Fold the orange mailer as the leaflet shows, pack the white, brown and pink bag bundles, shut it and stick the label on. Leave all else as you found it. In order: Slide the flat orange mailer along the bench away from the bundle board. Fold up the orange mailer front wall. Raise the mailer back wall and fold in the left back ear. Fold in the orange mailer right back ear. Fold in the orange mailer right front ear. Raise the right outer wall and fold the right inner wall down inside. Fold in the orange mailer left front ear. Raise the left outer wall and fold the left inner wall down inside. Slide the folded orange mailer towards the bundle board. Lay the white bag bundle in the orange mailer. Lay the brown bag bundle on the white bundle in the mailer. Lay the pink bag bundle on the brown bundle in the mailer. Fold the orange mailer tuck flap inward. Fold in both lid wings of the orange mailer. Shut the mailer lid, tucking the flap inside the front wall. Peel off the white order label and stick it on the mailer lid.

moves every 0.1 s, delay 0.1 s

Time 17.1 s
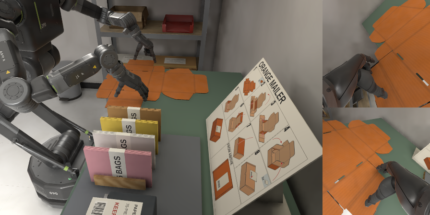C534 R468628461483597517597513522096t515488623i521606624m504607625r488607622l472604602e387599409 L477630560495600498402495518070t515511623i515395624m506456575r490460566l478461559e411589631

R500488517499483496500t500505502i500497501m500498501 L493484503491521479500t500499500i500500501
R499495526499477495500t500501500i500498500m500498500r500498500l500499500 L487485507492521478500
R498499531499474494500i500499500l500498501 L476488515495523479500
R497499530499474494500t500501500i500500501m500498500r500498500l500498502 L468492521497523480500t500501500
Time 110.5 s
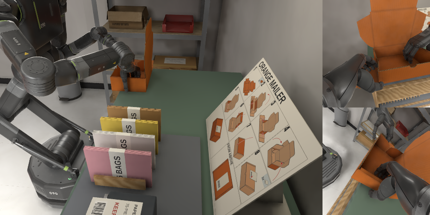C534 R462633488500600498512502599052t515514624i521581626m504580625r488581622l473583610e406584413 L451628539521581446403523497049t515485625i521420625m504421625r487421622l472417609e351631585

L501499491507514496500t500489498i500506499m500503499r500505500l500507500e523496530
Ri499498500m500504501 L500498492507517496500t501479496i500511499m500506499
L499498493507520496500t502476494i500513498m500507498r500504500l500504500
L499498494507520496500t504470489i500516496m500508498
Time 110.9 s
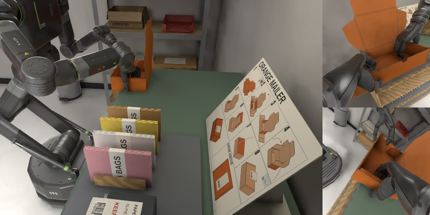C534 R462633488500600498512502599052t515514624i521580626m504580625r488581622l473583610e406584413 L451628535515586452406528520036t514476623i521425625m504425625r488425622l472423609e361629599

Rm501504501 L499497494505519496500i500513497
L499497494503516496500t502482493i500513497m500508499r500503500l501503500
L499497494501514497500t501488496i499512497m500507499r500507500l500507500
L497497493499513497500m500505500
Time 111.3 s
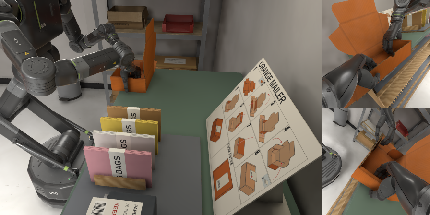C534 R463633488500600498512502599051t515514624i520579625m504580625r488581622l473583610e406584413 L450628533507590456417530547008t517458619i521437623m504434623r488428622l472426609e371625610

Ri501501501 L497498492499511498500t500488496i500512497m500504500r500507500l500507500
Ri501503501m500505501 L499499494500507499500t499492498i501508498m500502501r500505500l500505500
Ri501504501 L500499496500501500500t498495499i501505499m500500501r500503500l500503500
Ri501506501 L502500499500490501500t499497499i500501499m500499500r500498500l500498500
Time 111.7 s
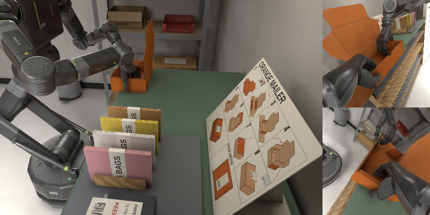C534 R462633488500600497512503599050t515513624i521576625m505580625r488581622l473583610e406584413 L449627532504590456426532559006t518460621i520438624m504440623r488437622l472435609e376622614

Ri501507501 L504500502502480503500t499498499i500500499l500497500
Rm499504501 L505500504503474504500t499499499i499499500m500499500r500496500l500496500
Ri501507500 L507500506503472504500t499498499m500499500r500498500l500498500
Ri501507500m499502501 L507500508502471505500t498499499i500499500m500498500r500498500l500498500
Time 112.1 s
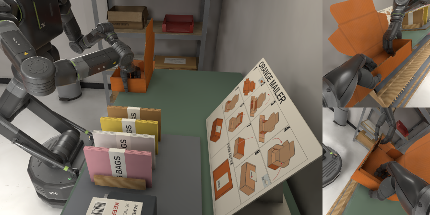C534 R462633487500600497512503599052t515513624i521578625m504582625r488581622l473583610e406584413 L449627533510591460412527540009t519462621i519436624m504439623r487434622l472433609e370626606

L505500509501472507500t498500499i500499500m500497500r500497500l500497500e492510463
Rm500500501 L504500509501473508500t497511501i501491500m500491501r500491500l500491500e504505476
R498509499m500499501 L503499509501474508500t496509502i501494501m500495501r500497500l500496500e514502486
R498507499 L500498513499475511500t497516502i501490501m500492501r500494500l500494500e520500493
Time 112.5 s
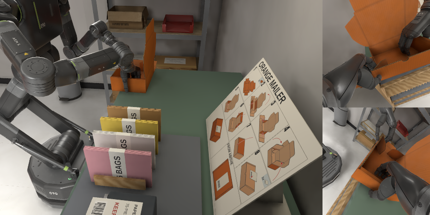C534 R462634487501600498512502599054t515513624i521582625m504583625r488581622l473583610e406584413 L452627537517593468402518501017t518466621i519432624m504434623r487430622l472428610e367631592

R498506499m500499501 L497497516498479513500t499514502i501491501m500491501r500493500l501493500e523498498
L497497512499487510500m500491501e516498500
R498506499i501501501m501498501 Lt500505501i501498500e507499500
hold
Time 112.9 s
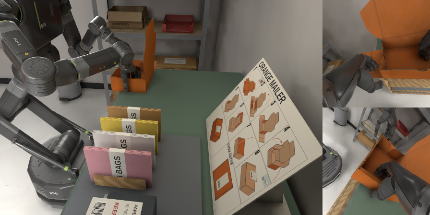C534 R463633487500600497512503599054t515513624i521582625m503582625r488581622l473583610e406584413 L451626542511595471404502471045t515483624i521421625m504423625r487421622l473419610e375630590

Lt500501500i500501500
Ri500501500m500497501 L500500500
Ri501500500 Lt500501500
Ri500500499 L500500502500501499500t500503500i500498500m500497500r500498500l500498500
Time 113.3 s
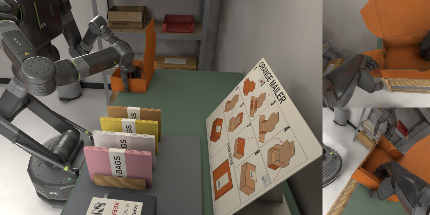C534 R463633487500600497512503599053t515513624i521582626m504582626r488581622l473583610e406584413 L450626542510595471404502471048t515485624i521421625m504422625r487420622l473418610e376630590

R498506498m501497500 L499497509501506492500t500508500i500493500m500492500r500493500l500494500
Ri500499500 L498494516502513485500t500503500i500497500m500497500r500498500l500498500
L496494518504517481500t500506500i500494500m500495500r500495499l500495499
Ri500499500 L495495517505519480500t500502500i500498500m500498500r500498499l500498499
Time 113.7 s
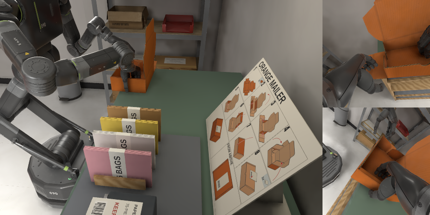C534 R463633488500600497512503599053t515513624i522581625m504581625r488581622l473583610e406584413 L450625547521594471403517484058t515490624i521417625m504416625r487416622l473414610e370629599

Ri499499500m501497501 L494498517506520480500t500507500i500493500m500493500r500492500l500495499
L493501518507521481500t500502500i500498500m500498500r500498500l500498500
L490504519508522482500t500506500i500494500m500494500r500494500l500496499
Ri500499500m500497500 L488507520508522483500t500502500i500498500m500498500r500498500l500498499
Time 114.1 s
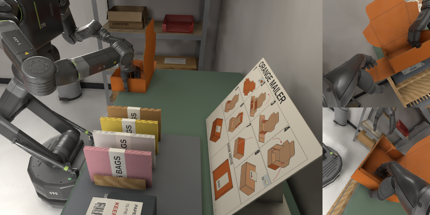C534 R462633488500600497512503599052t515513624i521581625m504580625r488581622l473583610e406584413 L448624554537589472410541512069t515495624i521411625m504411625r487410622l472409609e357616624

Ri500499500 L486509521507521483500t500507500i500493500m500493500r500493500l500494497
L486510522504521482500t500503500i500498500m500498500r500498500l500497499
Ri500499500 L486514523498518481500t500506500i500494500m500494500r500494500l500496498
Rm501498500 L488517523491512481500t500503500i500498500m500498500r500498500
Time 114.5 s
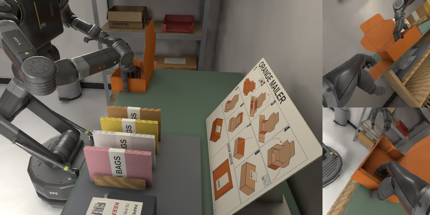C534 R462633488500600497512503599052t515513624i521580625m504580625r488581622l473583610e406584413 L443628563549581467432559543080t515501624i521405626m504406625r487405622l472404606e346595643

L492519518484502482500t500504500i500497500m500496500r500496500l500497499
Ri501499500m501499500 L496520511479494483500r500498500
L500520504479489483500
Rm500500501 L503521501481486484500
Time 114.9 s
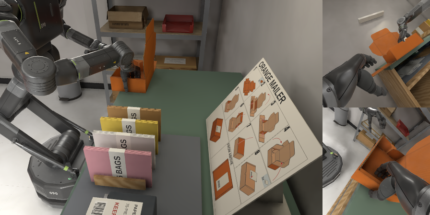C534 R462633488500600496512503599051t515513624i520581625m505579625r488581622l473583610e406584413 L440637572569551450456586527089t515505624i521402626m504401625r487401622l473403606e331602630

Rm499501501 L505522499483484484500
Ri501498501 L505522499485483483500
L506523498487481482500e518529445
L506523498490480482500e528524459
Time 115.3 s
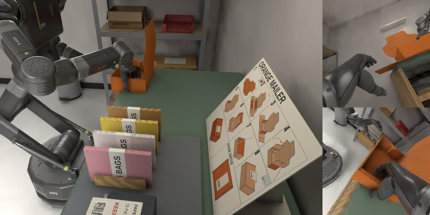C534 R462633487500600497512503599052t515513624i521581626m504579625r488581622l473583610e406584413 L442645572590519461478597496089t515505624i521402626m504401625r487401622l472402606e329620602

Ri501498500m500501500 L507522498494479483500e536520470
L510521498497479484500e543518476
L517519497501484490500e543514481
Rm499502500 L522517497503491496500
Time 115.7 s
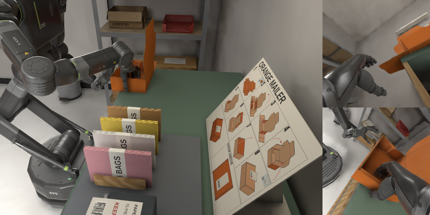C534 R462633487500600497512503599052t515513624i521581626m504579625r488581622l473583610e406584413 L445653572599494486504599485089t515505624i521402626m504401625r487401622l472402606e344629587

L516510498503496499500
Ri500497500
hold
L500499501500500501500
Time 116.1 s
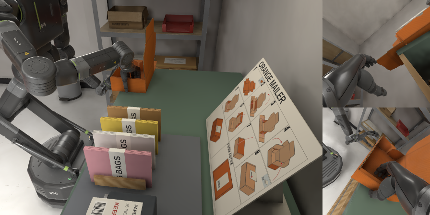C534 R462633487500600497512503599052t515513624i521581626m503580625r488581622l473583610e406584413 L451657572599490495509599489089t515505624i521402626m504401625r487401622l472402606e355632583

hold
Rm501501500
L502500500
L508499499
Ri500496500 L516497498
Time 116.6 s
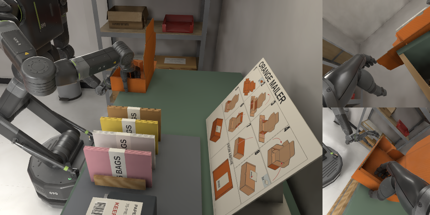C534 R462633487500600497512503599052t515513624i521581626m504581625r488581622l473583610e406584413 L451657572599491495508599489089t515505624i521402626m504401625r487401622l472402606e354632583

L517492497500501500500
L514486498
L508476500501503500500
L503468500501505501500t500499500m500501500r500501500l500499500e482495526
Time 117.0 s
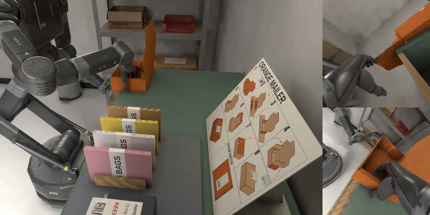C534 R462633487500600497512503599052t515513624i521581625m504581625r488581622l473583610e406584413 L457654571599491494508599489089t515505624i521402626m504401625r487401622l472402606e357632583

L499465497501507501500t500495501i500502500m500502500e482492534
Rm500500501 L499466494501509500500t500489502i500504501m500504501r500503500l500502501
L500466492502510500500t501481501i500508501m500506500l500502501
L500467489501511500500t501479500i500509501m500506500r500504500l500503502
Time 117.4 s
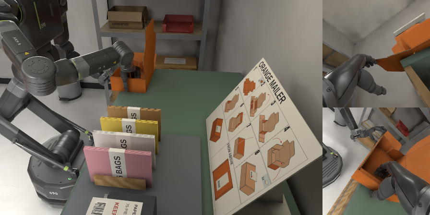C534 R462633488500600497512503599052t515513624i521580625m504581625r488581622l473583610e406584413 L458640570598492484506599490081t515500625i521406626m504403625r487402622l472402606e350629594

Ri500497499 L500469484499511499500t501473497i500513500m500508500
L502473479498511498500t501481497i500511499m500509500r500503500l500502501
L506476476500510499500t499520499i501490498m500498500r500502500
Ri500502501m499500501 L512479475504508501500t499514500i501498498m500508500r500514500l500510502
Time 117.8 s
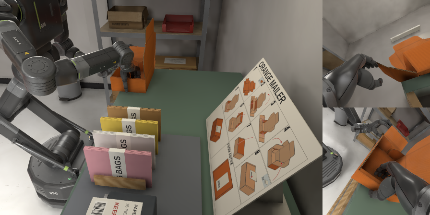C534 R462633488500600497512503599051t515513624i521577625m504581625r488581622l473583610e406584413 L457626562594491468505599488039t516471624i520421627m504413625r487406622l472405607e349627601

Ri500503501 L517483475508506503500t499516500i501494498m500502500r500508500l500507502
L520485476511505504500t500507500i500495499m500499500r500501500l500501501
Ri500503500 L519486476513504505500t500509500i500489500m500492500r500493500
L517488477515504505500t500502500i500495500m500498500r500499500l500499500
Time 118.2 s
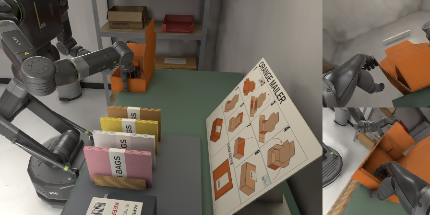C534 R462633487500600497511503599051t515513624i521578625m504581625r488581622l473583610e406584413 L464619551591498458501600498061t515491625i521414625m504415625r487415622l472412609e354627604

Ri500503500m500499501 L513491480516504506500t500503500i501495500m500498500r500497500l500497499
Ri500503500 L510494481517504506500i501498500r500499500l500498499
L509495481517504506500
L508495481518504506500i500501501
